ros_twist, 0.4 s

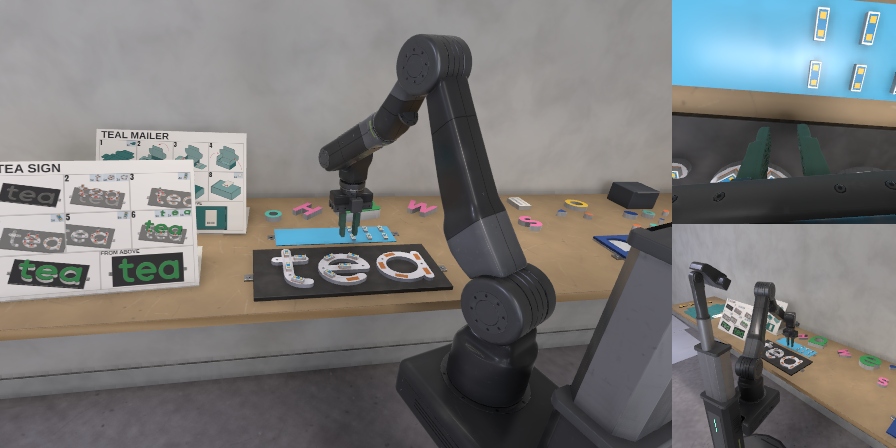R 577 35 58, -1 0 -100, -10 -99 0, 27. Base. Camera -324 547 586, 80 -42 -44, -43 -90 6

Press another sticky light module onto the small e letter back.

twist: {linear: {x: 0.102, y: -0.094, z: -0.007}, angular: {x: 0.01, y: 0.01, z: -0.36}}
gripper: {position: 0.027}
cmd_vel: {linear: {x: 0.000, y: 0.000}, angular: {z: 0.000}}
